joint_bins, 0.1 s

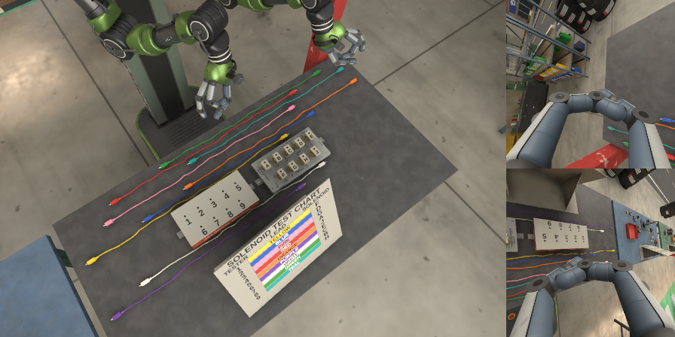R joints -31 22 104 -9 -107 101, 589 -52 1203, 44 -59 -68, -2 -76 65, 1, tips 0 -19 146, 12 -21 98, -12 18 147. L joints 12 19 104 2 -98 54, 665 413 1203, 56 63 -54, 0 -65 -76, 0, tips 0 19 146, 12 22 98, -12 -18 146. Torso joints 820. Base. Camera 1035 -244 1979, -30 23 -93, 58 81 1

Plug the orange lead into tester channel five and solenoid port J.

128 128 128 128 128 128 1 128 128 128 128 128 128 128 128 128 128 128 128 128 128 128 1 128 128 128 128 128 128 128 128 128 128 128 128 128
